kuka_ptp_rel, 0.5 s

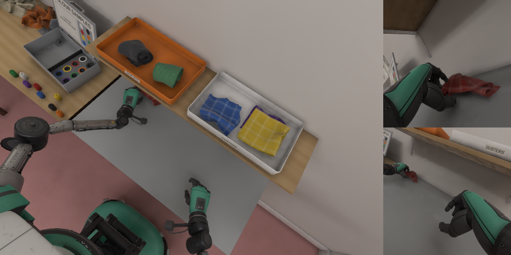R joints 48 81 -60 136 25 -27 71, 458 -138 142, 26 42 -87, 89 25 38, 18, tips 15 24 124, 15 70 126, 6 43 74, -10 40 66, -21 39 59. L joints 72 43 -98 70 -26 -55 132, 717 344 34, 70 19 -69, -60 -35 -72, 26, tips 15 -18 125, 15 -76 125, 6 -43 74, -10 -40 66, -21 -39 60. Torso joints 221. Base. Camera 322 -132 978, 38 15 -91, 58 -81 11

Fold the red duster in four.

R: GRIP(17.5)
L: PTP_REL {A1 0.28, A2 -4.34, A3 0.89, A4 -7.73, A5 -0.50, A6 3.96, A7 0.25}
L: GRIP(26.2)
